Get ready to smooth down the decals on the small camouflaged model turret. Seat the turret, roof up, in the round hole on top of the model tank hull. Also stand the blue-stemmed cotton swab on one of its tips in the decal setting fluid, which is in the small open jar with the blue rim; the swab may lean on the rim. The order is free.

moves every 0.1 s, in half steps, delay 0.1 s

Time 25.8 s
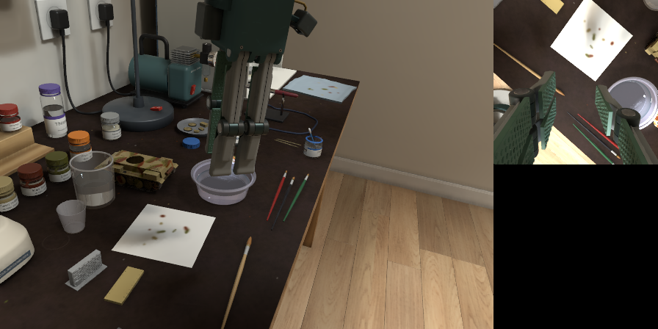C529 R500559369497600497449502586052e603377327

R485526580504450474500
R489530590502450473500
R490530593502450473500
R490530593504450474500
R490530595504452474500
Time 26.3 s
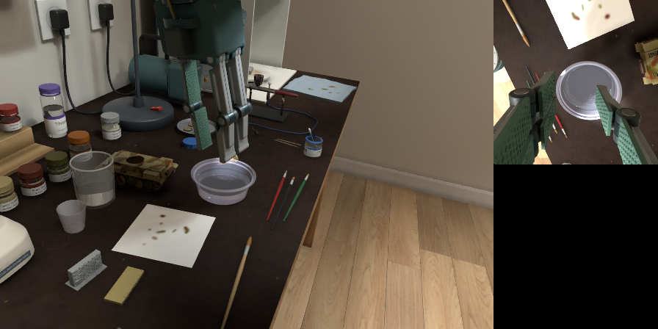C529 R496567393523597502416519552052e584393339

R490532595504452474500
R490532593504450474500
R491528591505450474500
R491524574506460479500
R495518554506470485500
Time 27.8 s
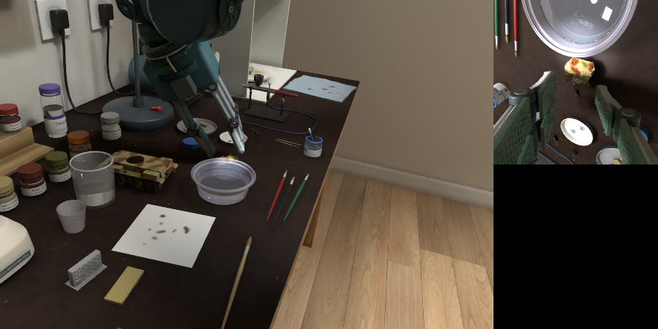C529 R498585423543588522410543504052e567416352

R506510502
hold
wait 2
R500500500500500500483
hold
hold
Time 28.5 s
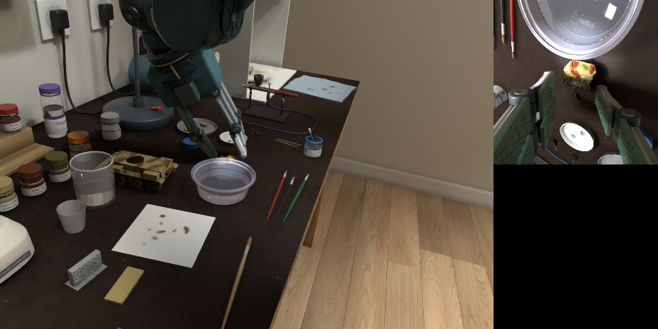C529 R499586423543588522410543504052e567416353

hold
hold
hold
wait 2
R497488501
R497472503
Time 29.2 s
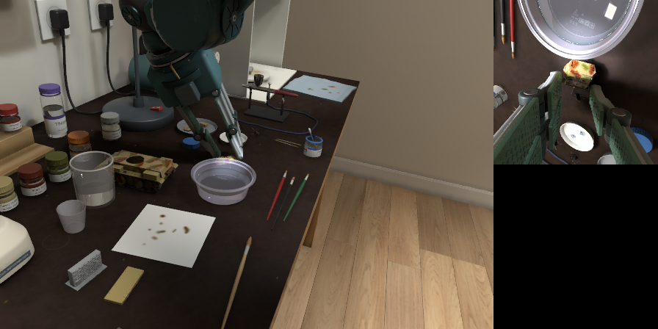C529 R498585424543588522410543504037e567416352

R492446503
R483428504502500501500
R463426497511500504500
R442436491522500509500
R427456483530500511500
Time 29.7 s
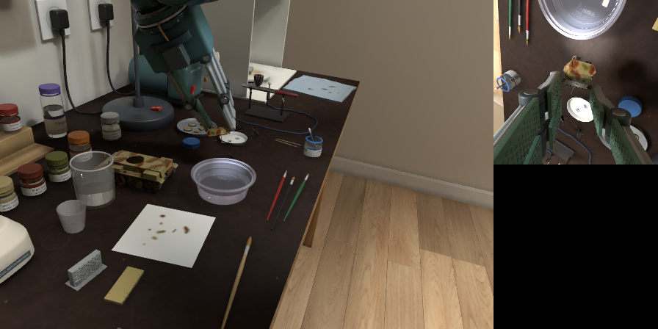C529 R490568423540587528409540507037e571408346

R420478480534500513500
R415496476536498513500
R417506475535498515500
R422516475535498515500
R430520476533498515500
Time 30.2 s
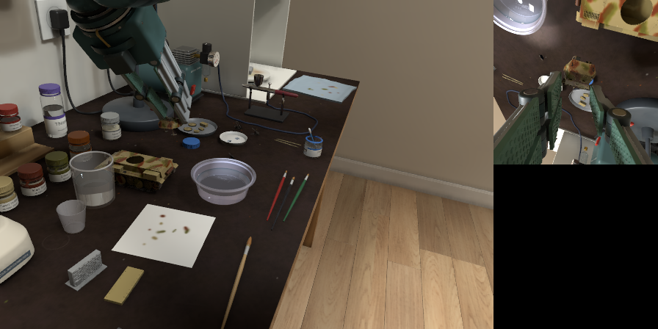C529 R468566417530579554405524518037e562413335

R446520479527498513500
R464514487517498511500
R479508492509498505500
hold
R500502500501498503500
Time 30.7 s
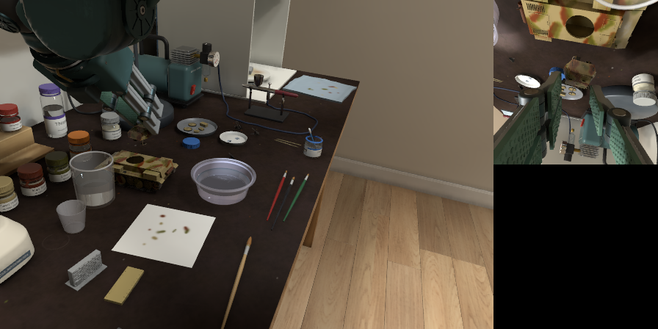C529 R459569414525572565403515520037e557418330

hold
hold
R499502480
R500504461503502499500
R500504455
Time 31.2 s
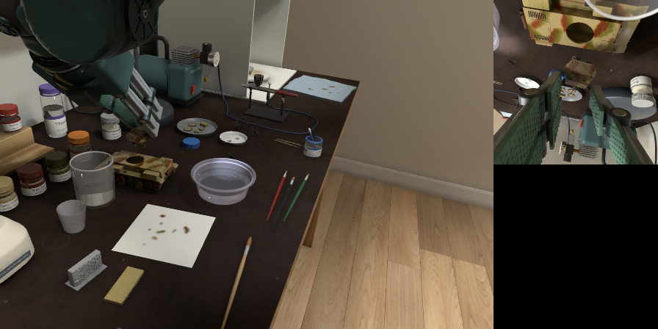C529 R460570409524571566403514520037e557417328

R500506461503500497500
R499510474
R498516489503500499500
R501516498
R498516499501502498500
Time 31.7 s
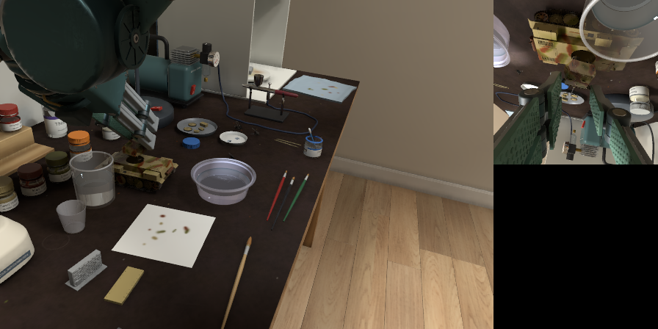C529 R460573403525569568403515520037e554419324

R497514501
R500512500
R503508499
R498506499
R498504499
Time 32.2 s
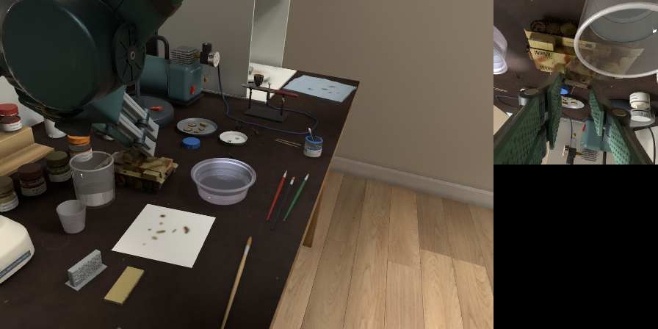C529 R459576403526568568403515521037e552422325

R498502499
R501500498
R501500496
hold
R498500499
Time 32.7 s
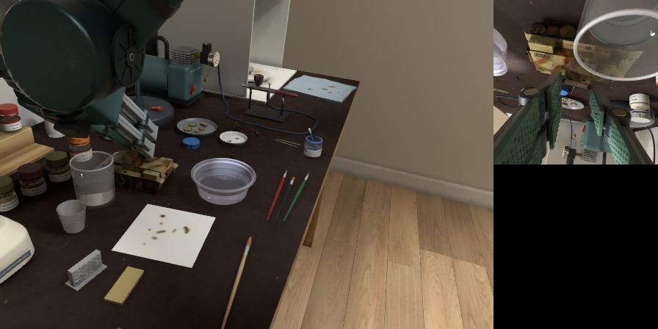C529 R459576403526569568403515521037e552422324

R498500499
R499500497
hold
R499502497
R500502500495500502500
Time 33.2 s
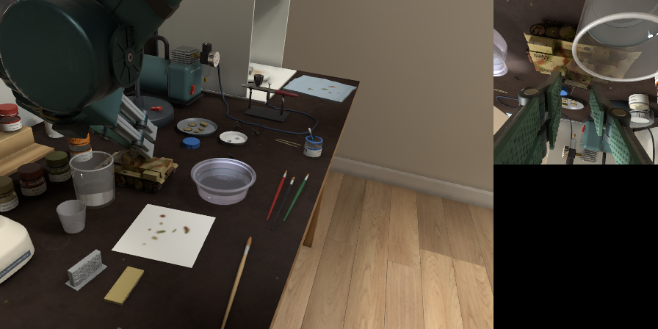C529 R459576402526569568403515521037e552422324

R501502503492500503500
R503502503492500503500
R500504500490498503500
hold
R500500500497500501500
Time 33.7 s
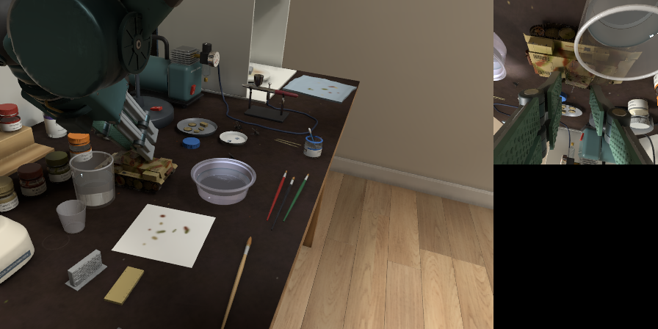C529 R459577403524574563403515519037e554420326

hold
R499500502
hold
hold
R500500500500500500515
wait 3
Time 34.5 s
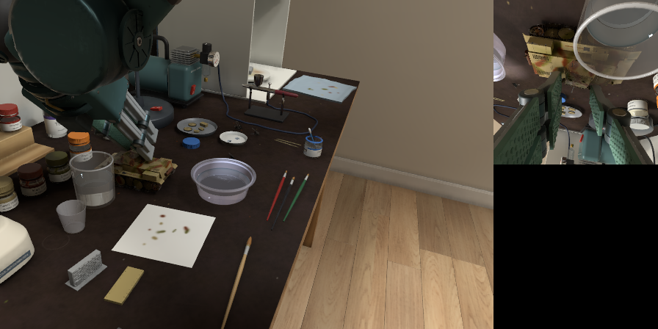C529 R459577403524574563403514519037e554420326

hold
hold
hold
hold
R500494500
R500478500
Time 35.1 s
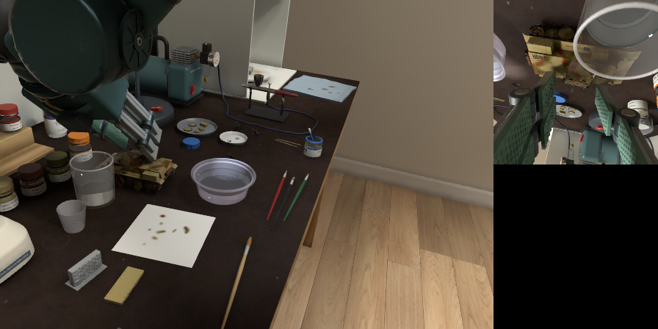C529 R459577403524574563403514519052e555419326

R500456496
R498438489
R494428483
R491426477
R491436477502500501500
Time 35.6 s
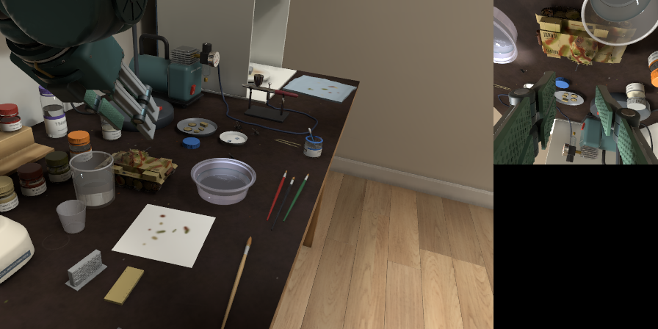C529 R458562400524574562403514520052e561410323

R494452483
R495470490
R500488496
hold
hold
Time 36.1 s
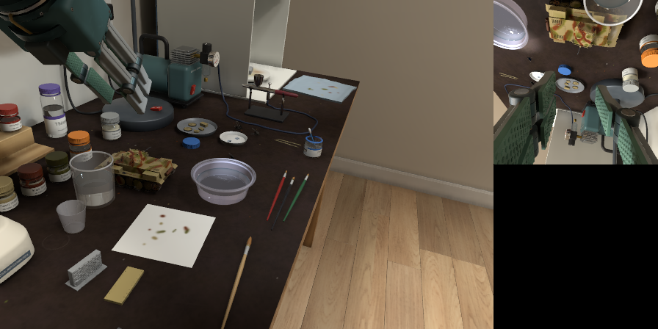C529 R457552397523574563403514520052e564406321

hold
hold
hold
hold
hold
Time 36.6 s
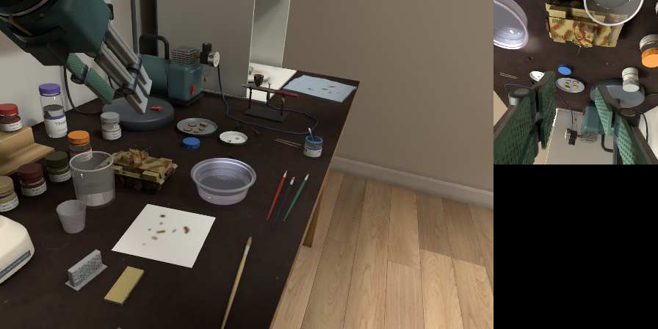C529 R457552397523574563403514520052e564406321

hold
hold
hold
hold
hold
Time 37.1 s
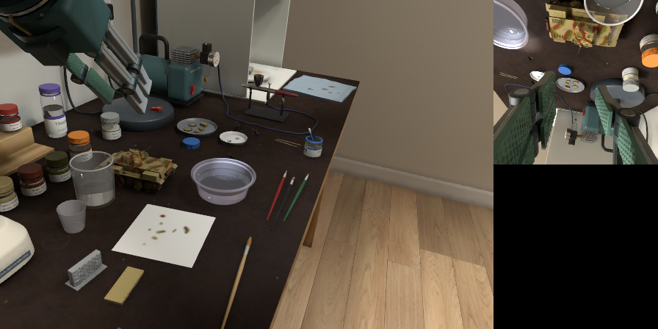C529 R457552397523574563403514520052e564406320

done
